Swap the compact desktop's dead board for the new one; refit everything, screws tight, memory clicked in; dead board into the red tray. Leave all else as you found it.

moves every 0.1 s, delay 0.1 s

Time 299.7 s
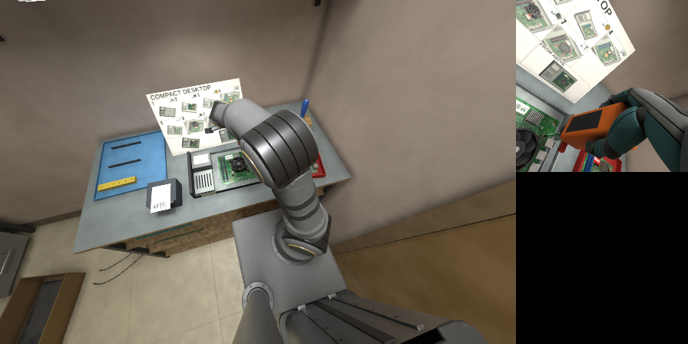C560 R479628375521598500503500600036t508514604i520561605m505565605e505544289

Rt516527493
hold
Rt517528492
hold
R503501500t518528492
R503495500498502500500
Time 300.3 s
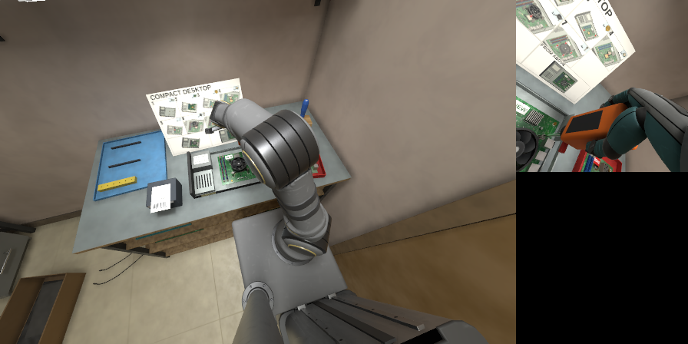C560 R479628375521598500502499600036t508514604i519562605m504565605e505544289

R502492499498497500500
R502491499498490500500
R502491499499484500500
R501491499500481500500
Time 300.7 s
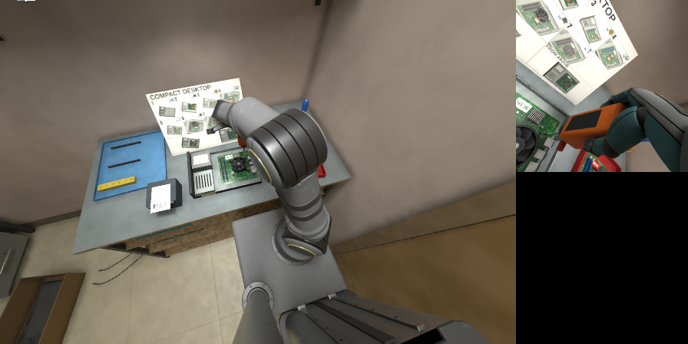C560 R479627374521598500493501600037t512514604i519562605m504565606e508543287

R500491498500482501500
R500490498500485501500t511528491i498481495m499489497
R500491499500490501500
R500492499500495500500t507527492
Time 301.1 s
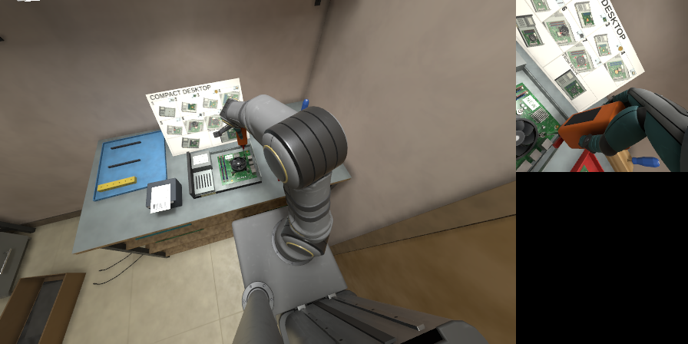C560 R479626374520598505472501596036t519514605i517563606m503563606e513541287

hold
R501494500500500500500t503527492m500492497
hold
hold
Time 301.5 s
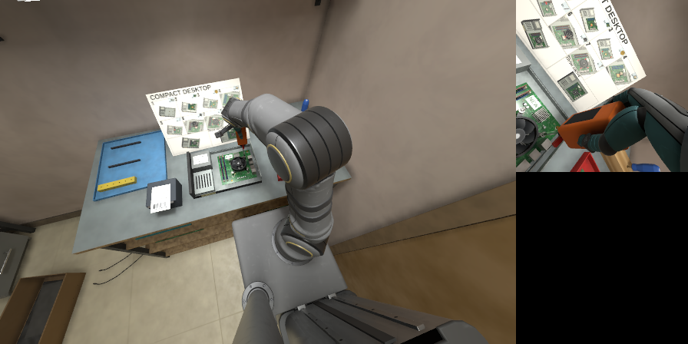C560 R479625374520598505468502595035t520514605i517563606m503562605e514541287

Rt502527492
hold
R501496500t501527492
R501498499500499501500
R501497499500494501500t500527492
R500495499501488500500
